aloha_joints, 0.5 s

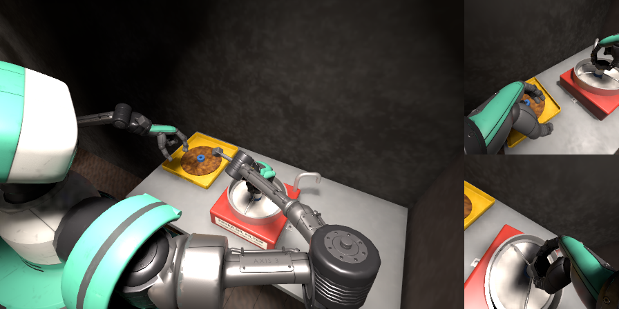R joints 94 67 -106 127 43 -70 84, 453 -219 155, 1 0 -100, 98 -21 1, 40, tips 9 18 124, 25 71 125, 8 76 126, -10 43 56, -22 42 51. L joints 55 63 -58 129 61 -56 58, 418 82 205, -11 -40 -91, -97 25 0, 51, tips 15 -14 125, 23 -80 126, 7 -80 125, -10 -40 66, -21 -39 60. Torso joints 324. Base. Camera -40 -416 804, 63 37 -69, 49 -87 -2
[0.952, 1.097, -1.020, 2.258, 1.059, -0.986, 1.012, 0.53, 0.015, -0.014, 0.125, 0.023, -0.080, 0.126, 0.007, -0.080, 0.125, -0.010, -0.040, 0.066, -0.021, -0.039, 0.060, 1.644, 1.168, -1.848, 2.221, 0.753, -1.229, 1.471, 0.42, 0.009, 0.018, 0.124, 0.025, 0.071, 0.125, 0.008, 0.076, 0.126, -0.010, 0.043, 0.056, -0.022, 0.042, 0.051, 0.324, 0.000, 0.000, 0.000]

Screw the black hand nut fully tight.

[0.952, 1.096, -1.020, 2.257, 1.061, -0.987, 1.011, 0.54, 0.015, -0.014, 0.125, 0.023, -0.080, 0.126, 0.007, -0.080, 0.125, -0.010, -0.040, 0.066, -0.021, -0.039, 0.060, 1.653, 1.208, -1.844, 2.225, 0.777, -1.158, 1.345, 0.62, 0.012, 0.007, 0.124, 0.025, 0.085, 0.125, 0.007, 0.088, 0.125, -0.010, 0.042, 0.060, -0.022, 0.040, 0.054, 0.324, 0.000, 0.000, 0.000]
